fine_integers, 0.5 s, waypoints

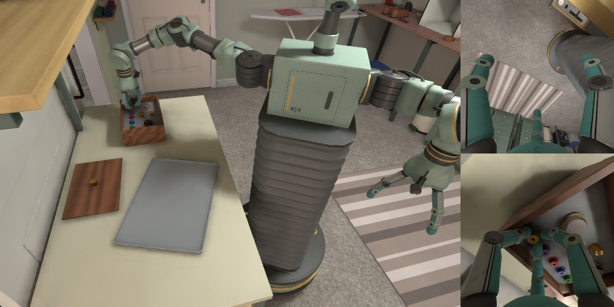R -40 -789 75, 1 0 -100, 48 88 0, 20, tips 0 -20 145, 12 8 146, -17 11 146. L 364 269 240, 0 0 -100, 0 -100 0, 142, tips 0 82 147, 71 -41 147, -71 -41 147. Base. Camera 902 -45 764, -72 -20 -66, -28 96 3
-3961,-78904,7544,7784,30380,-1,2021,0,-2036,14529,1159,776,14603,-1685,1080,14553,36357,26878,24001,31413,0,-37,14210,0,8201,14657,7109,-4104,14653,-7109,-4104,14653,0,0,0

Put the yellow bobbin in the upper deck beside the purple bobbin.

-3062,-78798,10863,7901,30359,14,4031,0,-3267,14668,2259,1376,14603,-2269,1372,14650,36305,26800,24042,31417,1,-26,14210,0,8202,14656,7111,-4105,14652,-7111,-4104,14652,-11,6,-1
